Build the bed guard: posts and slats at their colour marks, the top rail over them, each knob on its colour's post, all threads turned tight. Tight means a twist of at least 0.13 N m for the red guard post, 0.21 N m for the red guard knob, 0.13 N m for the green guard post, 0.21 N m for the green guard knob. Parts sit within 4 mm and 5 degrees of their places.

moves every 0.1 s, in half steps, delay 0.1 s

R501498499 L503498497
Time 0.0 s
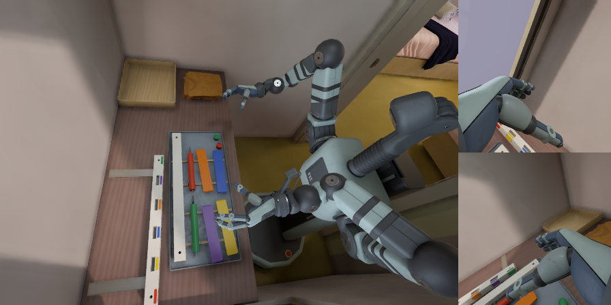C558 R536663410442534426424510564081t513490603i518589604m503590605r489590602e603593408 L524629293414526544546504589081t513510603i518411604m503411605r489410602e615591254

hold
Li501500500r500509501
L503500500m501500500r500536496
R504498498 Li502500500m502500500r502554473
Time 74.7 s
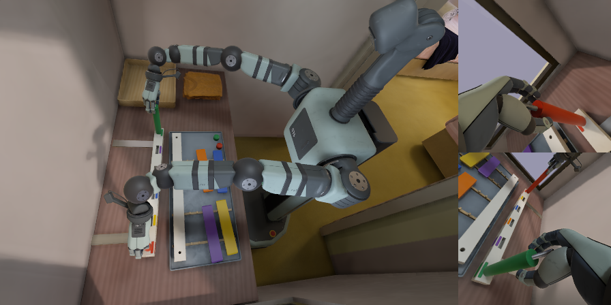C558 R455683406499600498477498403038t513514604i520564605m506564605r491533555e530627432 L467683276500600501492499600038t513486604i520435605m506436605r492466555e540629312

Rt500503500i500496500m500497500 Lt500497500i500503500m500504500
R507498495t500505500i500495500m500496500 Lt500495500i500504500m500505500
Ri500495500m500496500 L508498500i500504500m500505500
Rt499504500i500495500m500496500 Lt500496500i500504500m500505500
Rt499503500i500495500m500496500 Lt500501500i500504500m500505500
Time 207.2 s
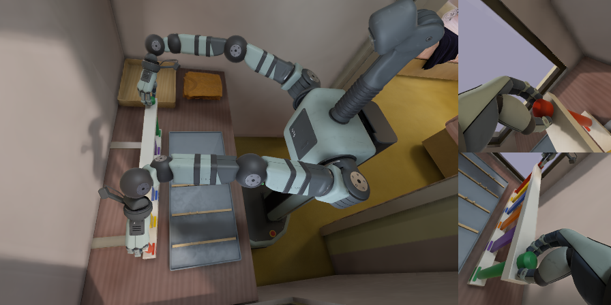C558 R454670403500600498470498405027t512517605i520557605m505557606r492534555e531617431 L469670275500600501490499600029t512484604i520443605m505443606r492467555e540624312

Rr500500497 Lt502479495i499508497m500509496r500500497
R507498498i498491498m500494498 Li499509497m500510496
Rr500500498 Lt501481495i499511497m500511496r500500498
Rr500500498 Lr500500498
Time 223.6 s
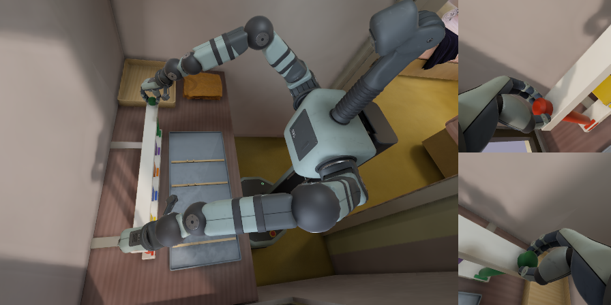C558 R454670403500600499407500536024t512521604i520557605m505558605r492536547e541589409 L468669275500600501600500500025t513480604i520442605m505443605r492464547e559591277

R503500508500602500500t501514496i499493498m500493497e471604402 L502498504499600501500
R506500508500592500500e474624416 L504498504499590501500
R506498505500576500500t500516496e474636449 L507496504500576500500
R507498504501550501500t501519495i499493499m500493498 L507498504499552499500e466590507
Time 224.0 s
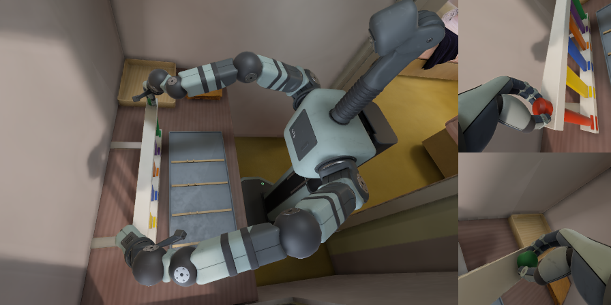C558 R454671403500600499449501586024t513520604i520556605m505557605r492536547e536607389 L468669274500600501579501439025t513480604i520442605m505443605r492464547e555605270

R509498503503522500500t501520494i499492498m500491497 L507498504e482548508
Rt502521494i499491498 L510496504500504500500
Rt502514497i499494499m499493498 L509496503500500500500
hold
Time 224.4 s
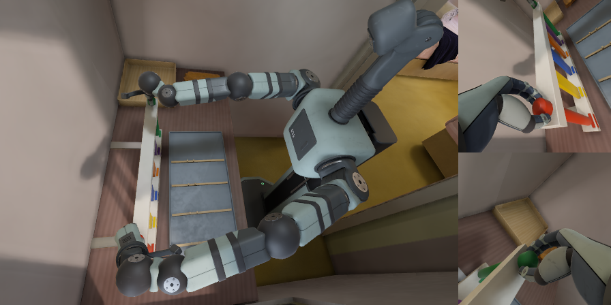C558 R454671403500600500477500597024t512521604i520556605m506558605r492536547e534620387 L468669274500600501557501418024t513479604i520442605m505443605r492464547e551615270

Ri499493498
Rm500492497 Lt499481494
hold
Rt501510498i499495499m500495498 Lt499487497i499507499m500507498
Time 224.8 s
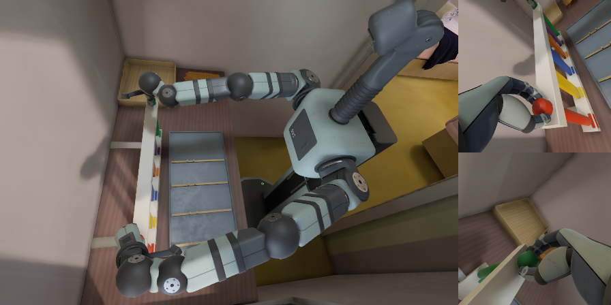C558 R454671403500600500477500597024t512520605i520556605m505558605r492536547e534620387 L468669274500600501557501418024t513479604i520442605m505443605r492464547e551616271

R509498503499498501500t500503500i500499500m500499500 L507496504500498500500t500496499i500502499m500502499
R509498503499496501500t499500500i500501500m500501500 Lt501500500i500499500m500500499
Rt500499500 L506498503500496500500t501501500m500499500
R506500503500496500500i500501500m500501500
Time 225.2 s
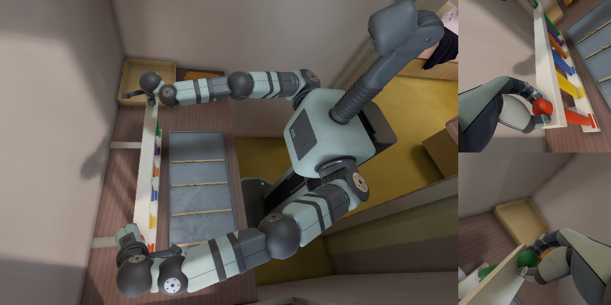C558 R454671403500600499475501597027t512519605i521558606m505559606r492536547e534619386 L468669274500600501557501418027t513480604i520441605m505441605r492464547e551615270

R506500503500496500500t500499500 L506498503500496500500t500501500i500499500m500499500
R504498504500490500500t500497500i499503500m499503500 L506498503500492500500t500503500i500497500m500497500
R506498505500472500500t500494500i499508500m500506500r500499503 L504496504500472500500t500507500i499493500m500493500r500501503
R506498508500452500500m500506500r500499504 L504496504500450500500t500506500i499493500m500493500r500501504
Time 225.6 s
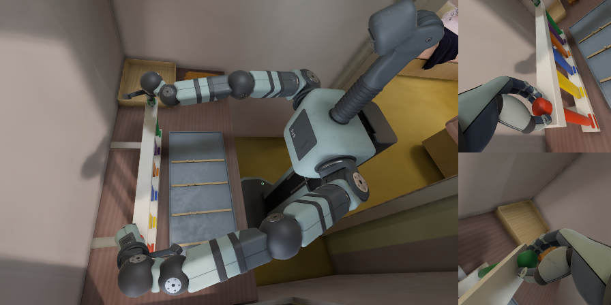C558 R454671403500600500471500596030t512518605i521559606m505560606r492536547e534617386 L468669274500600501560501420030t513482604i521439605m505439605r492464547e552614270

R507498507500432500500r500499504 L506496505499432501500i500497500m500496500r500501504
R506498503499418501500i500501500r500499505 L507496504497420500500t500501500r500501505
R504498501499406501500r500499504e520420587 L504496504499410499500i500501500m500501500r500501504
R503500500499396501500r500499504 L502498504500398500500r500501503
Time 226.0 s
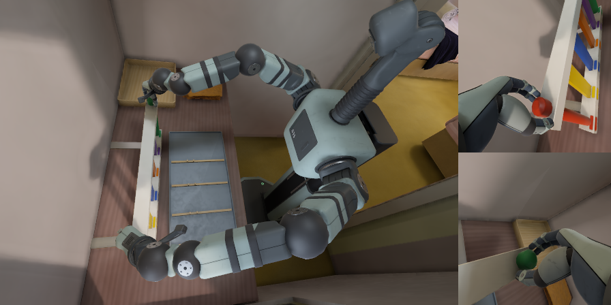C558 R454670403500600500432500573041t512513605i520566606m505566606r492535551e538597397 L468669274500600501589500455042t513487604i520434605m505433606r492465552e558598271

R500500500500388500500 L500500503500388500500
R501500501499384499500 L501498501497384500500r500500501
R502500504497384500500 L501498501497386500500
R502500504499382501500 L500498503499384501500
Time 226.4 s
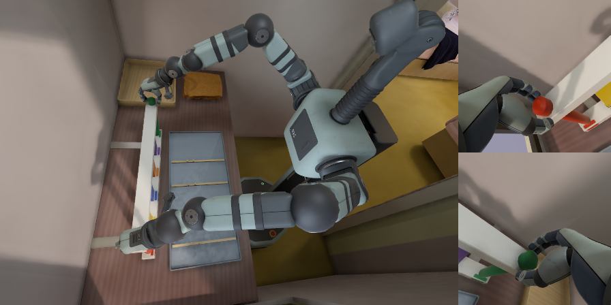C558 R454670402500600499400500504041t512513605i520566606m505566606r492534555e542587416 L468669274501600501595499531041t513487604i520434605m505434606r492466555e557590281

R502500504501390501500 L501500501500392500500
R502502504500408500500 L501502501500410500500
R501502501500424500500 L504504498500424500500e451590588
R504500498500432500500 L506502497500432500500e458608581
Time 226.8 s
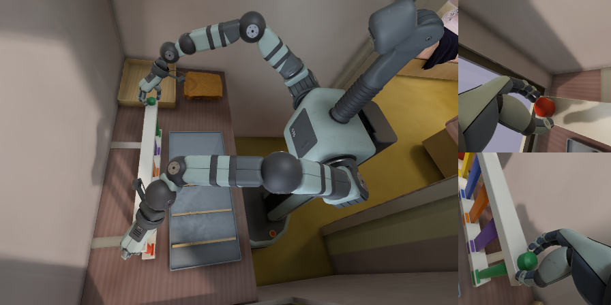C558 R454670403499600499425499434041t512512605i520566606m505566606r492534555e539596429 L468669274500600501548499588041t513487604i520434605m505434606r492466555e547600300

R507498498500438500500 L504498501501440501500e467616559
R506498500500444500500e469594501 L502498507501446501500e480606528
R506500500500460500500 L506498505500460500500
R506498500500482500500 L511498500499480499500
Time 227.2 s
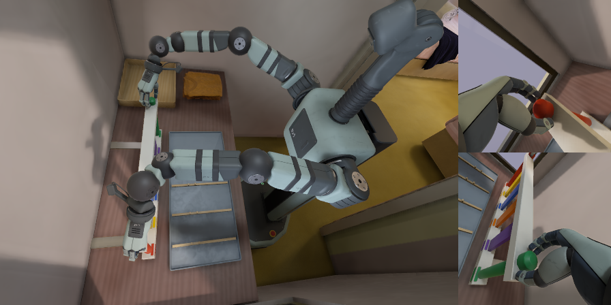C558 R454670403499600498462498407041t512512605i520566606m505566606r492534555e533611432 L468670275499600502505498600041t513487604i520434605m505434606r492466555e541620312

hold
R508496497
R508498497500500500500
hold
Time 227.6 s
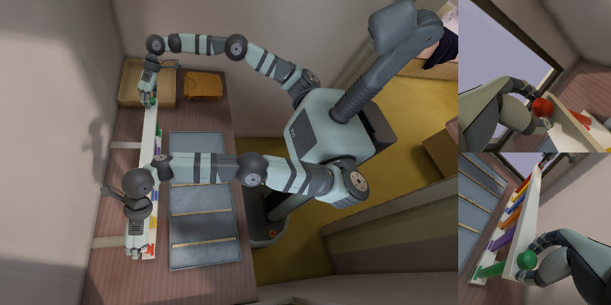C558 R454670404500600498470498405041t512512605i520566606m505566606r492534555e532615432 L468670275500600501496499600041t513487604i520434605m505434606r492466555e540623312

Rt500502500i500498500m500498500 Lt500498500i500502500m500502500
R506500497t500505500i500495500m500494500 Lt500495500i500505500m500506500
Rt500506500i500494500 Li500505500
Rt500505500i500494500m500494500 L507498498t500496500i500505500m500506500
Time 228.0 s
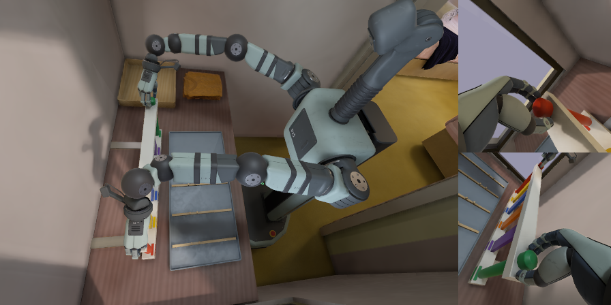C558 R454670404500600498470498405038t513514605i520564606m505564606r492534555e532616432 L468670275500600501496499600037t513486604i520436605m505436606r492466555e540623312

Rt500505500i500494500m500494500 Lt500496500i500505500m500506500
Rt500505500i500494500m500494500 Lt500496500i500505500m500506500
Rt500505499i500499499m500500499 Lt500501500i500503500m500501500
Rt501508498i499496499m500496498 Lt500493499i500503499m500504498r500500499
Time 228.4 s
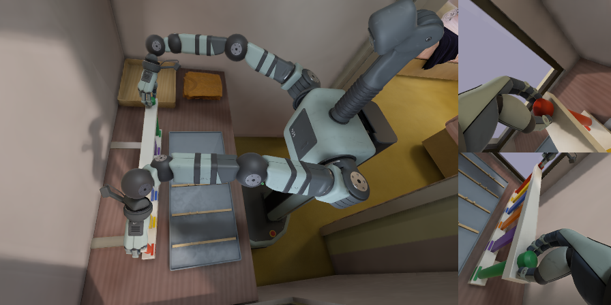C558 R454670403500600498470498405027t513519605i520558606m505558606r492534555e532616432 L468670275500600501496499600028t513482605i520441606m505442606r492466555e540623312

Rt501515496i499493498m500492497r500500498 Lt501485497i499506498m500507497r500500498
Rt502520494i499489497m500489496 Lt502479494i499509497m500510496
Ri499489497r500500497 Lr500500498
Rt502520494i498489497m500489496 L506498500t502480494i499511497m499511496r500500498
Ri498489497r500500498 Lr500500498
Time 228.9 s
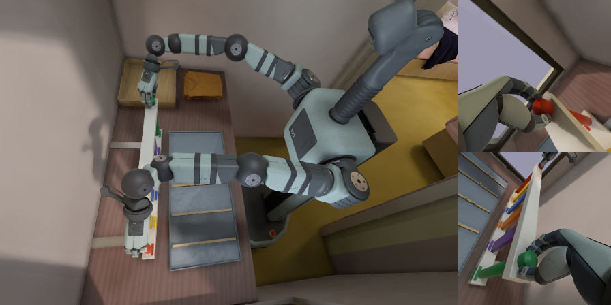C558 R454670403500600498470498405024t513521604i520557605m505558605r492534553e532616432 L468670275500600501496499600025t513480604i520442605m506443605r492466553e540623312

Rr500500498 Lr500500498
R507498498500502500500 L506498500500504500500r500500498
R507498498500518500500r500500498 L504498498501518501500e500492500
R507498498500536500500 L504498498501534501500r500500498e503476497
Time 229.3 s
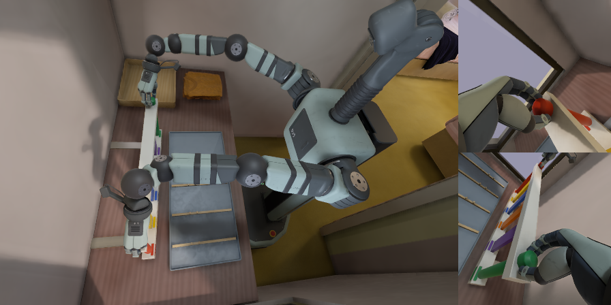C558 R454670403500600498469498405024t513521604i520557605m506557605r492534551e532615432 L468670275500600501497499600025t513480604i520443605m505443605r492466551e540623312

R506498497500546500500r500500498 L508498494500544500500e511440483
R504498498501552499500 L510498495499552499500e521408462
R504496498501556499500e517444475 L508498500500556500500i498509498m500509497r500499498e529410442
R506496500501558501500r500501499 L506498500500558500500
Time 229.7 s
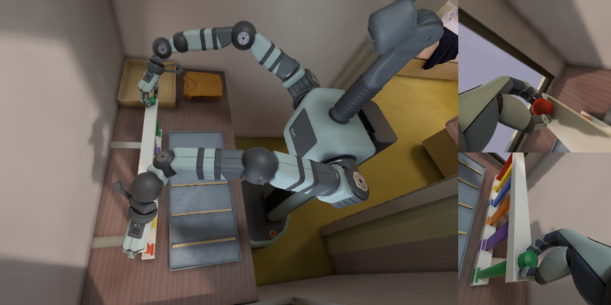C558 R454670403500600498442498418024t512521604i520557605m506558605r492534549e536602432 L468670274501600501526499596024t513481604i520443605m505444605r492466549e543610308

R504498498501568501500 L504498498500568500500
R504498498500588500500 L506498500500588500500
R506498500501608499500 L506498500501608501500i499511497r500499499
R506498500501616499500t504520494r500501499 L506500500503616500500
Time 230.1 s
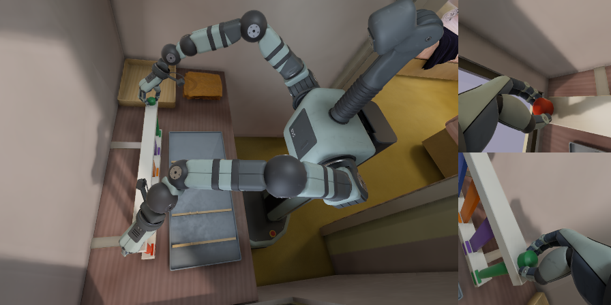C558 R454670403500600498410499457024t512521604i520557605m506557605r492535548e541590425 L468669275501600500571499571025t514480604i519442605m505444605r492465547e551594293

R503498500500618500500 L504500501503618500500
R501498501500618500500 L501500501500618500500
R500498503501618499500 L500500503500616500500
R502500504501612499500t502518495i499490498m499491497 L503500503500610500500
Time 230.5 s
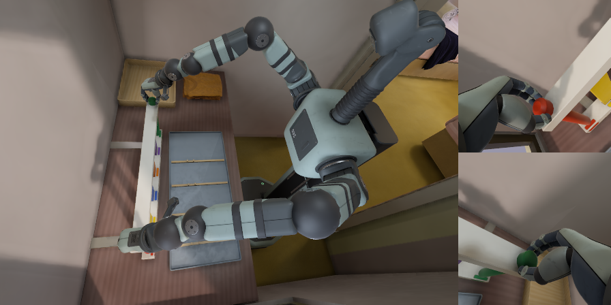C558 R454670403500600499408500538024t513521605i520557605m506557605r492536547e541589407 L468669274500600501600500494025t514480604i520442605m504444605r492464547e559592275

R505500507500606500500t501515496i499492498m499493498e468616405 L504498504500604500500t500481494
R506498505499588501500m499494498e472628425 L504498504500588500500
R506498503500568500500t501518495m500494498e477626457 L506498503500570500500e459604506
R507498501500538500500t501520494i499491497m500493497 L509498503500540500500
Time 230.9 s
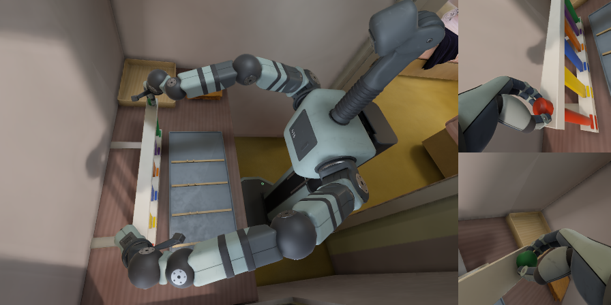C558 R454671404500600499458501591024t514520605i520556605m505556605r492536547e536609389 L467669274500600501570500429025t514480604i520442605m505444605r492464547e554609270

Rt502518495i499492498m500493498 L510498504
R509498503500502500500t502519494m500492497
Rt502515496i498493498m500494498
hold
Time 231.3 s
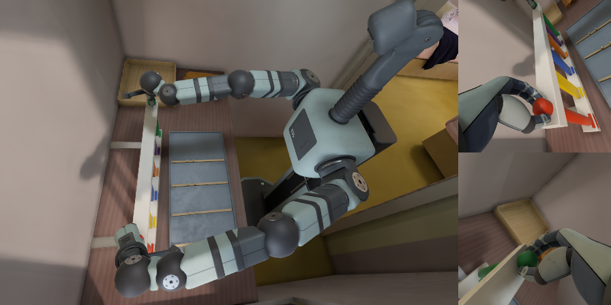C558 R454671403500600499475501597024t512521604i521557605m505557605r492536547e534618386 L468669274500600501556501417025t513480604i520442605m504443606r492464547e551616271

L506498503500500500500
hold
R507498504
hold
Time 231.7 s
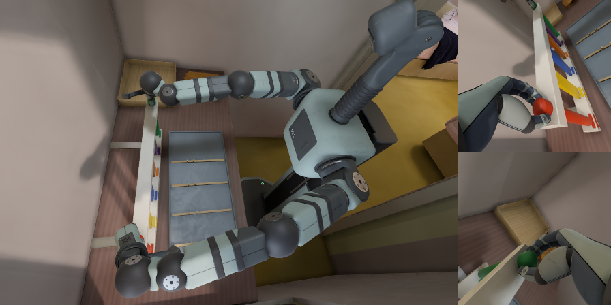C558 R454671403500600499474501597024t512521604i520557605m505557605r492536547e534618386 L468669274500600501556501417024t513480604i520442605m504443606r492464547e551616271

Rt502512497i499493498 Lt500484496i499510498m500509497
Rt501505499i500497499m500497499 Lt500493499i500504499m500504499
R506498503500498500500t499500500i500501500m500501500 L506498503499496499500t500501500i499500500m500499500
R506498503500496500500t500499500 L506498503499494499500i500499500
R507498501500496500500i500501500m500501500 L506498503500494500500t500501500
R507498501499496501500i500501500m500501500 Lt500501500i500499500m500500499
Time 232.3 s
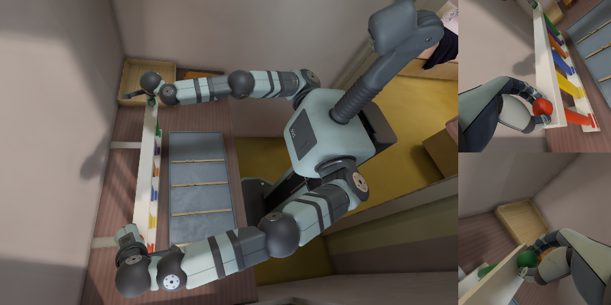C558 R454671403501600499473501596027t512519605i520558605m505558606r492536547e534618386 L468669274500600501557501418028t512481604i520440606m504441606r492464547e551615271

R506498503499494501500t500498500i500502500m500503500 L506498503500496500500t500502500i500498500m500499500
R504498504500478500500t500495500i499506500m500506500r500499502 L506498503500478500500t500505500i500495500m500493500r500501502
R505500507500458500500t500494500i499507500m500507500r500499504 L504496504500456500500t500506500i500494499m501492499r500501504
R507500507500434500500i500505500r500498505 L506496505499432501500i500496499m501494499r500502506
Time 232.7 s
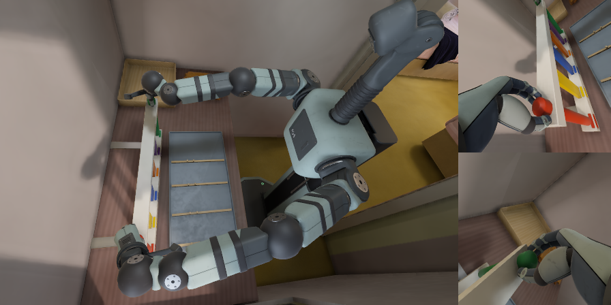C558 R454671403500600499466501594032t512517605i520561605m505562606r492536547e535614387 L467669274500600501563501422033t512483604i520438606m504439606r492464547e553612270

R507498504500414500500m500502500r500499505e517404579 L506496505499414501500i500499500m501498500r500502505
R504496501499400501500r500499504 L504496504499402499500r500501505
R501498501499392501500r500500503 L503498503499394499500m500501500r500500503
R500502500499386501500 L500500503499388501500
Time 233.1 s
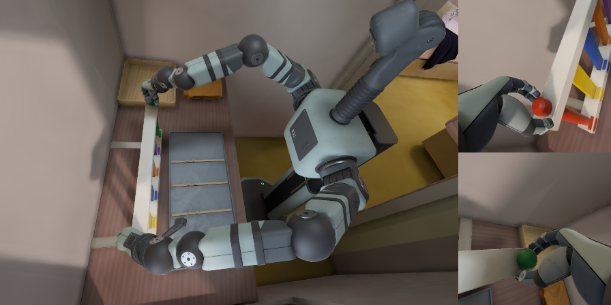C558 R455670403500600500420500560041t512513605i520566605m505566606r492534553e539593402 L468669274500600501595500470042t512487604i520434605m505433605r492467553e560598269

R500502500499384501500r500500501 L499498501499384501500
R500500503499384501500 L500498500500384500500
R500500506500384500500 L501498501500384500500
R502502507500394500500 L501500501500396500500
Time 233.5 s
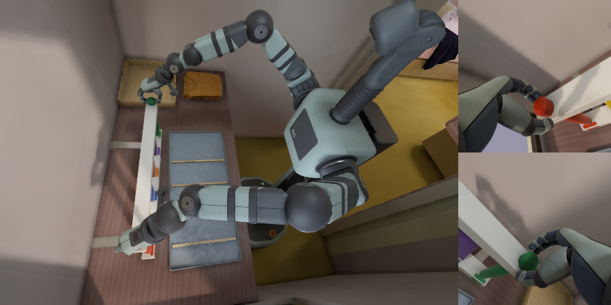C558 R454670402499600499402499482041t512513605i520566605m505566606r492534555e542588421 L468669274500600501587499549041t512488604i520434606m505434605r492466555e555593282

R503502506500420500500 L502502504500420500500
R504502504500442500500 L504502501500440500500
R506498497500450500500 L507500495500450500500e463578575
R506498497501450499500 L508500494500452500500e466600575
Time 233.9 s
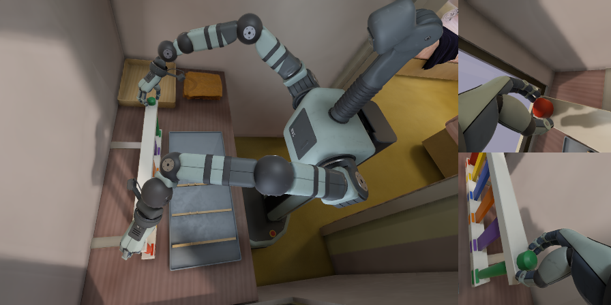C558 R454670403499600498430498429041t512512605i520566605m505566606r492534555e538597430 L468670275500600501543499590041t512488604i520434606m505434605r492466555e545604300

R504498498500452500500 L503498503500454500500e474602563
R504500501500456500500 L500498508501458501500
R504500501500458500500 L506496505500460500500
R506498500501472501500 L511498497499470499500
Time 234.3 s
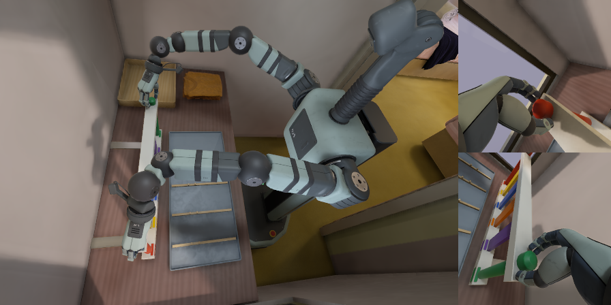C558 R454670403500600498458498409041t512512605i520566605m505566606r492534555e533610432 L467670275499600502510498599041t512488604i520434606m505434605r492466555e540621312

hold
R508496497500498500500 L511498494
hold
hold
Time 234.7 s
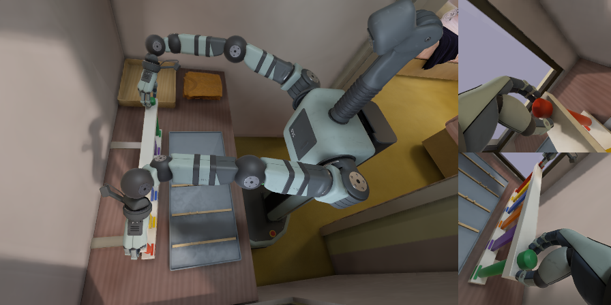C558 R454670404500600499470498405041t512512605i520566605m505566606r492534555e531617431 L468670275500600501497499600041t512488604i520434606m505434605r492466555e540625311

R506500497
hold
hold
Le501490501
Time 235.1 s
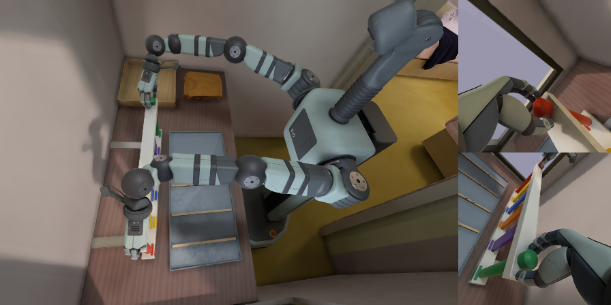C558 R454670404500600498470498405041t512512605i520566605m505566606r492534555e531618431 L468670275500600501497499600041t512488604i520434606m505434605r492466555e540625311

Le502482504
Rt500502500i500498500m500497500 Lt500498500i500502500m500501500e502482504
Rt500505500i500495500m500494500 Lt500495500i500506500m500505500
Ri500495500
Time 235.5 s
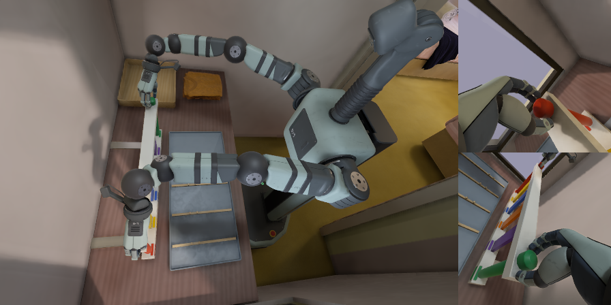C558 R454670404500600498470498405041t513513605i520566605m505566606r492534555e531617431 L468670275500600501497499600041t512487604i520435606m505434605r492466555e540621312

Rt500505500i500495500m500494500 Lt500496500i500506500m500505500
Rt500504500i500495500m500494500 Lt500496500i500506500m500505500
Rt500504500i500495500m500494500 Li500506500m500505500
Rt500504500i500497500m500499499 Lt500501500i500501499m500505500
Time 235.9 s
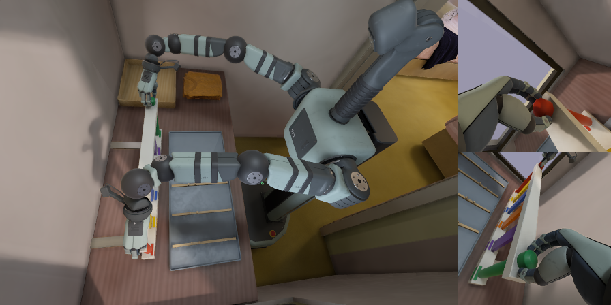C558 R454670403500600498470498405029t513518605i520560605m505559606r492534555e531617431 L468670275500600501497499600030t512483604i520441606m505440605r492466555e540621313

Rt500504499m500497498 Li500500499m500505500
Rt501512497i499495498m500493497r500500498 Lt501495499i499505499m500501499
Rt502519494i499491497m500489496 Lt501486497i499509498m500504498r500499498
Rt502519494i499490497r500500497 Lt501485497i499510498m500506497r500500497
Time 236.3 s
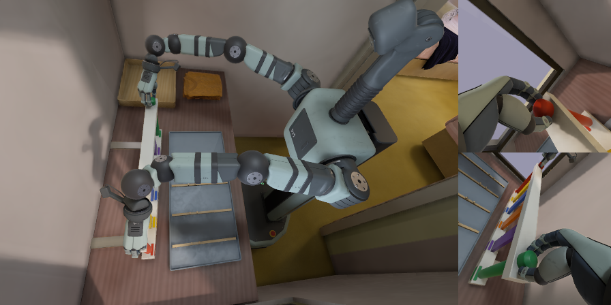C558 R454670403500600498470498405025t513520604i520558605m505558605r492534554e531617431 L468670274500600501497499600027t513483604i520443605m505443605r492466555e540621313

Ri499490497m499488496 L506498500
Rr500500498 Lr500500498
Rt501518495r500500498 Lt501486497r500500498
R507498498500504500500i498490498r500500498 L507498501501504501500r500500498
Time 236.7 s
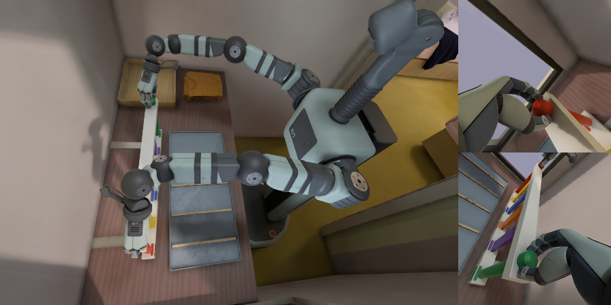C558 R454670403500600498470498405024t513521604i521558605m505557605r492534552e531617431 L468670274500600501497499600025t512482604i521444605m505443605r492466552e540621312

R507496498500524500500 L506498500501522501500t502485497i498509498r500500498
R507496498500546500500m500490497r500500498 L507498495500546500500t502484497m500507498r500500498
R507496498500568500500 L508498497500568500500t503482495i498510497m499508497r500500498
R507496498501582499500 L508498497500580500500t503480495i499511497r500499498
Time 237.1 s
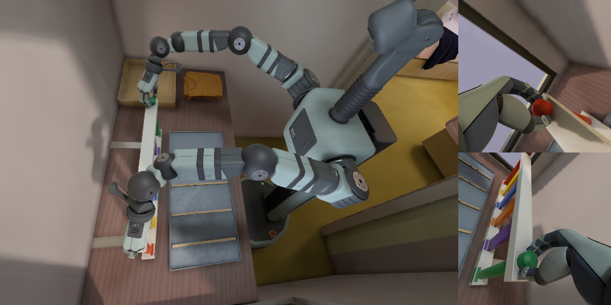C558 R454670403500600498449498414024t512521604i520557605m505557606r492534549e534609432 L468670274500600501520499598025t512482604i520444606m505444605r492466549e542613312

R507496498503592500500m500489496r500501499 L507496498499590501500
R504498498503604500500 L504496498500602503500t501481495
R504498498503614500500 L503496500501614501500r500499499
R504498498503618500500t504519494r500501499 L503498500500618500500
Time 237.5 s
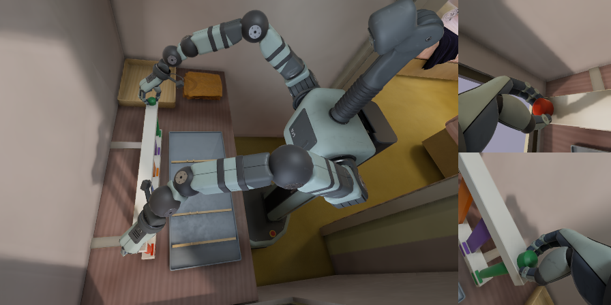C558 R454670403500600498406499466024t512521604i520557605m505557605r492535548e541590424 L468670275500600501577500563024t513481604i521444606m504444605r492465548e551591299

R503498500501618501500 L503498500500618500500e523510404
R501498501500618500500 L501498501500618500500
R501498501501616499500 L501498501501616501500
R503498503501614499500 L503498503500614500500
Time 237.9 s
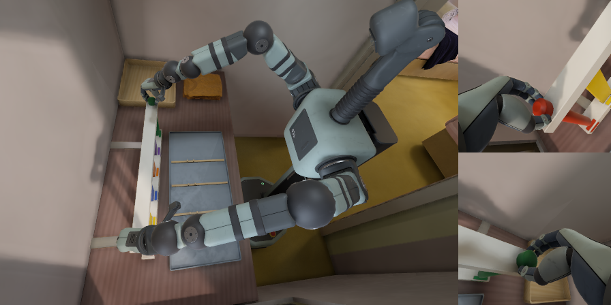C558 R454671403500600499412500548024t513521604i520557605m505556605r492535547e542589406 L467669275500600501599500483024t513481604i521444606m504444605r492464547e557591281

R506498505500606500500e468614408 L504498504500606500500
R506498505499592501500e470630429 L506498505499590501500e465628473
R506498503500568500500t501520494m500492497r499501500 L509498503499566501500e467618497
R507498501500536500500 L509496503500536500500e476580508
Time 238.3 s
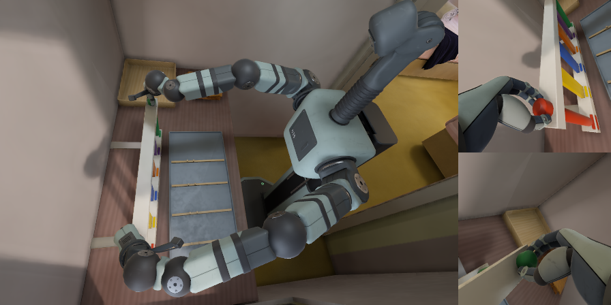C558 R454671404500600499465501594024t513520604i520557605m505556605r492536547e536609388 L467669274500600501564501424024t513481604i521444606m504444604r492464547e552611271

hold
hold
L509498503
Lt500482495i497513496m501507498r500499500
